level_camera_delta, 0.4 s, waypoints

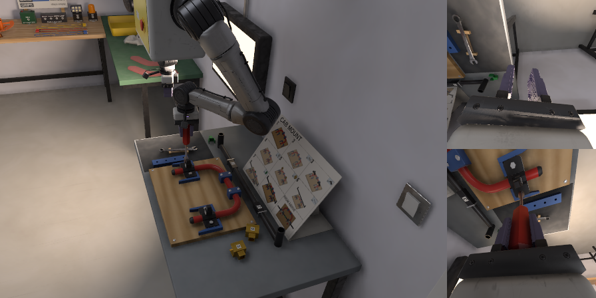R -105 792 1208, 0 100 0, -98 0 -21, 29. L -218 787 1530, 0 100 -1, -9 1 100, 28. Base. Camera 993, 3 58 81, 100 -6 0

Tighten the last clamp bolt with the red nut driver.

R501502495500500500471 L500500500 B500500500
